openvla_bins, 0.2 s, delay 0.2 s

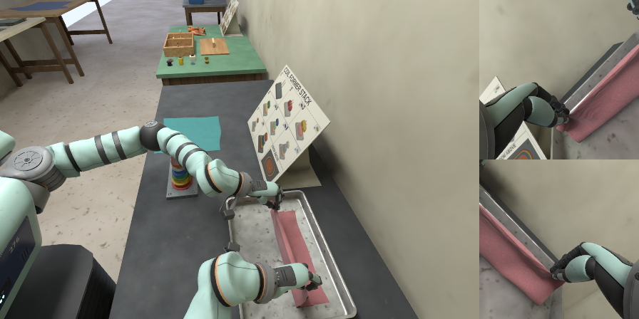R 131 265 489, 39 64 66, 91 -39 -17, 0, tips 10 39 104, 18 46 106, 3 52 104. L 101 128 639, 39 64 66, -91 39 17, 0, tips 12 -33 105, 19 -41 105, 3 -41 105. Base. Camera 1403, 0 -74 -67

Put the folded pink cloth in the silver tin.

118 139 136 127 122 135 0 128 128 128 128 128 128 128 128 128 117 139 136 127 122 135 0 128 128 128 128 128 128 128 128 128 128 128 128
